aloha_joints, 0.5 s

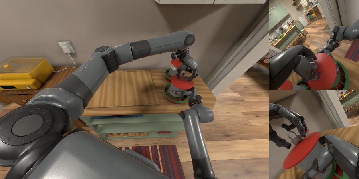R joints 2 11 -21 108 8 -28 84, 624 -73 851, 46 84 -27, 88 -48 0, 96, tips 17 -15 120, 29 104 124, 6 102 125, -17 101 122. L joints 81 33 -62 75 104 -66 -33, 623 -65 941, -1 0 -100, -6 100 0, 43, tips 17 -17 123, 26 -77 125, 6 -77 124, -13 -40 66. Torso joints 556. Base. Head 25 49. Camera 120 32 1312, 59 27 -76, 42 -91 0
[1.420, 0.574, -1.074, 1.306, 1.814, -1.160, -0.573, 0.45, 0.017, -0.017, 0.123, 0.026, -0.077, 0.125, 0.006, -0.077, 0.124, -0.013, -0.040, 0.066, 0.036, 0.198, -0.366, 1.891, 0.145, -0.492, 1.468, 1.00, 0.017, -0.015, 0.120, 0.029, 0.104, 0.124, 0.006, 0.102, 0.125, -0.017, 0.101, 0.122, 0.556, 0.000, 0.000, 0.000, 0.430, 0.862]

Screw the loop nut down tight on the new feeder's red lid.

[1.494, 0.607, -1.055, 1.315, 1.866, -1.213, -0.541, 0.45, 0.017, -0.017, 0.124, 0.026, -0.077, 0.125, 0.006, -0.076, 0.124, -0.013, -0.040, 0.067, 0.039, 0.196, -0.365, 1.893, 0.141, -0.496, 1.469, 1.00, 0.017, -0.026, 0.115, 0.030, 0.115, 0.118, 0.006, 0.114, 0.121, -0.019, 0.111, 0.118, 0.555, 0.000, 0.000, 0.000, 0.430, 0.862]
